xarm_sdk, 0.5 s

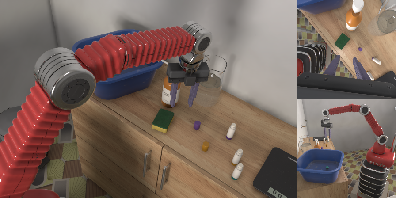R 341 -556 183, 1 0 -100, 0 -100 0, 54. Camera -373 -304 931, 70 -13 -71, -12 -99 6
arm.set_servo_cartesian([341.4, -556.2, 182.7, -179.8, -0.6, 0.0])
arm.set_gripper_position(357)

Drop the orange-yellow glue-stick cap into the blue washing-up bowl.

arm.set_servo_cartesian([267.7, -638.8, 134.1, -180.1, -0.5, 0.0])
